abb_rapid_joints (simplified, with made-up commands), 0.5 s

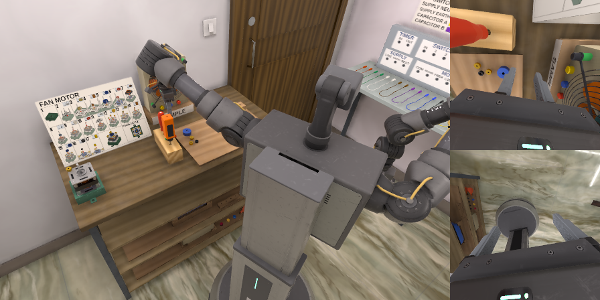R joints 127 15 -134 144 -43 -1 -156, 342 -180 914, 0 0 -100, 0 -100 0, 110. L joints 18 119 -52 89 -60 28 47, 210 759 960, 0 0 -100, 53 85 0, 38. Torso joints 678. Base. Camera -587 -133 1762, 61 42 -67, 58 -81 2
T_ROB_R: MoveAbsJ [126.9,15.3,-133.7,143.6,-43.4,-0.6,-156.1], v10, fine, tool0;
T_ROB_R: g_MoveTo 110.0;
T_ROB_L: MoveAbsJ [18.5,119.4,-51.8,88.8,-59.6,28.3,46.9], v10, fine, tool0;
T_ROB_L: g_MoveTo 38.5;
Set_torso [677.7];
Set_base [0.0,0.0,0.0];

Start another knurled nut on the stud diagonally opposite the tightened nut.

T_ROB_L: MoveAbsJ [-5.9,109.9,-16.4,86.8,-68.2,20.8,71.3], v300, fine, tool0;
Set_base [0.1,0.0,0.0];
